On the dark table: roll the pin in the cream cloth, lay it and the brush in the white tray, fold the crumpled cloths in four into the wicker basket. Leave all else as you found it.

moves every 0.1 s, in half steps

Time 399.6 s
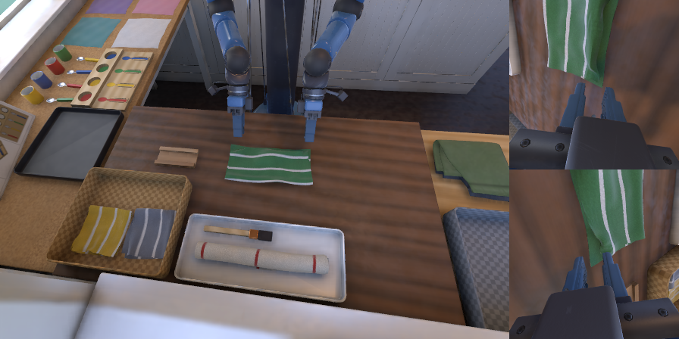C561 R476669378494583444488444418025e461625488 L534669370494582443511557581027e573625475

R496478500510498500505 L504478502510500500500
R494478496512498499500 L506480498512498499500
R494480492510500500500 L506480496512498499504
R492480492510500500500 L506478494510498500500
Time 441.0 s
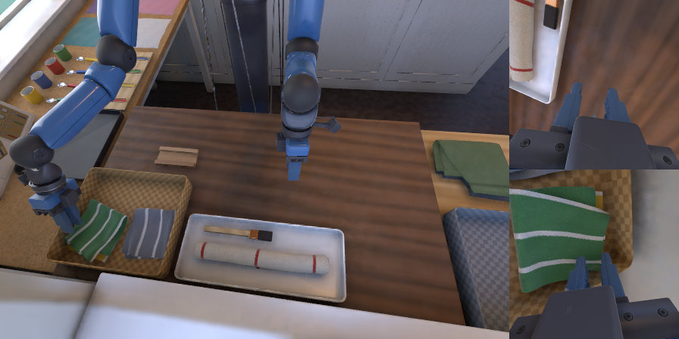C561 R366660296495587451489451414020e400602398 L516648328498597475501525597034e527622416

R505524484496498500500
R505524484494498500495
R503522484494500500494
R503522484496500500500
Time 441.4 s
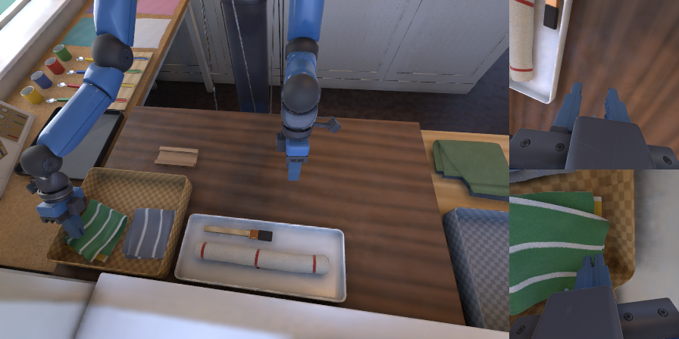C561 R366666292495585448489448415004e399600395 L516648328498597475501525597034e527622416

R501524482496500500500
R499524482494500500500
R499524484494500502500
R500520490
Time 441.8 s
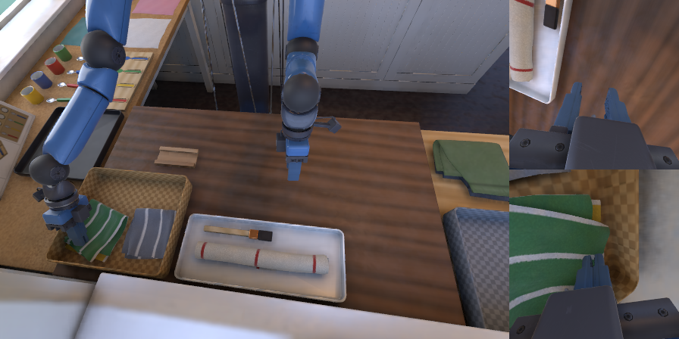C561 R367672288494583445490445417004e398594390 L516648328498597475501525597034e527622416

R500512498
R500506502
hold
hold
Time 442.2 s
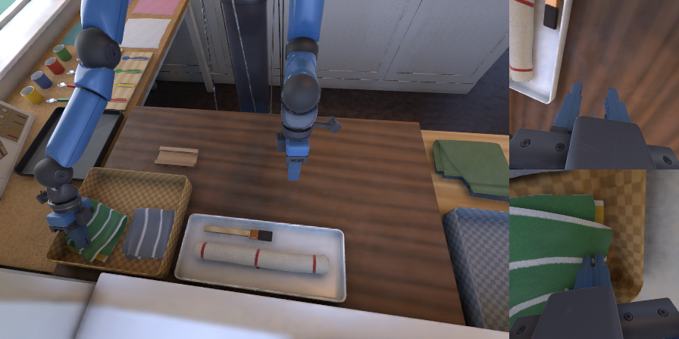C561 R367673288494583445490444417004e397592388 L516648328498597475501525597034e527622416

R502500500
R506500498
R510500498
R514498497
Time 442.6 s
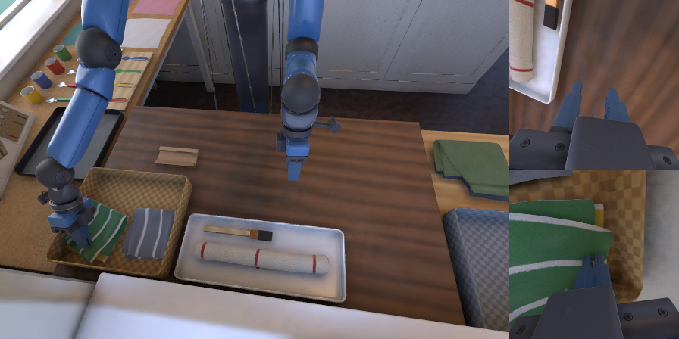C561 R368674287494583445490445417004e398592388 L516648328498597475501525597034e527622416

R516500497
R516500497
R514498497498500498500
R514498497
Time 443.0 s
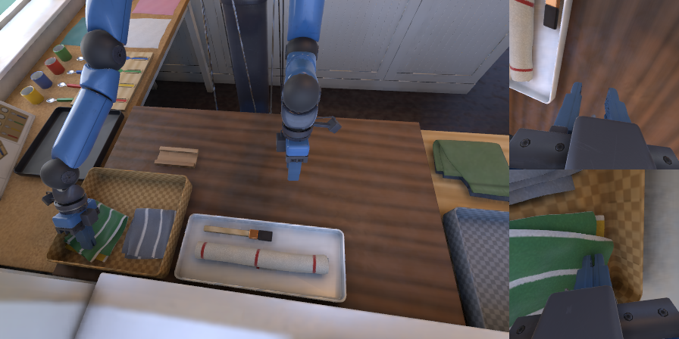C561 R371673287495583444490444418004e400593389 L516648328498597475501525597034e527622416

R514500497
R514500497
R512498497
R508498500
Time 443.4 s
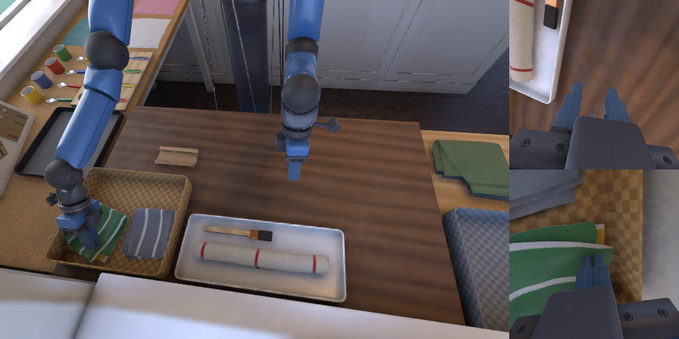C561 R374673286495583444490444418004e401594389 L516648328498597475501525597034e527622416

R504500500
R502500500
hold
hold
R500502502
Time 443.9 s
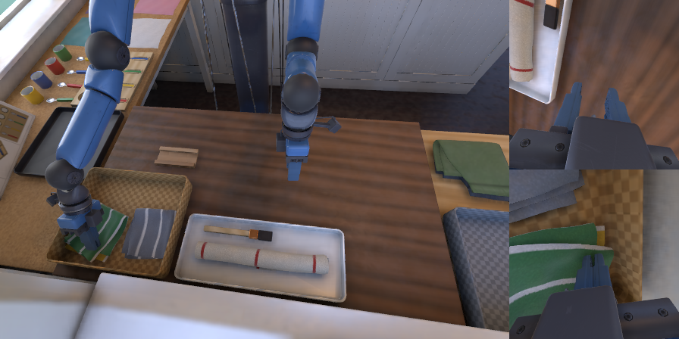C561 R374673286495583444490444418004e402595389 L516648328498597475501525597034e527622416

R500506502500502502500
hold
R502500502
hold
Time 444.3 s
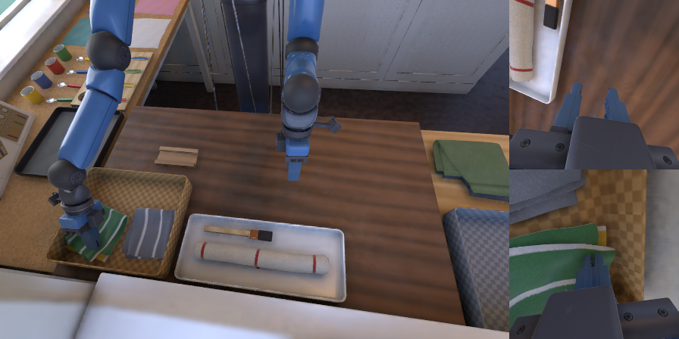C561 R375674286494583444489444418003e402595389 L516648328498597475501525597034e527622416

hold
hold
R502500500
R504500500
R508500500
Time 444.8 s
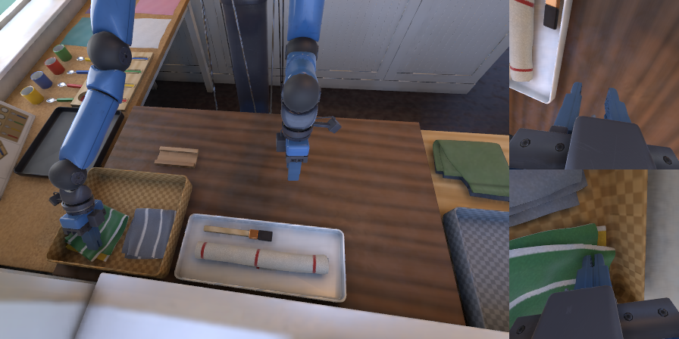C561 R375674286494583444489444418003e402595389 L516648328498597475501525597034e527622416

R510500500
R510500500502498500500
R510500500
R508500498
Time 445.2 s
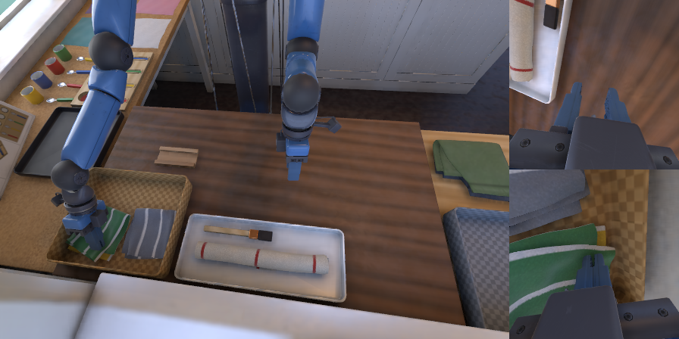C561 R377674286494583445490445417003e403595389 L516648328498597475501525597034e527622416

R506500500
R504500500
hold
hold
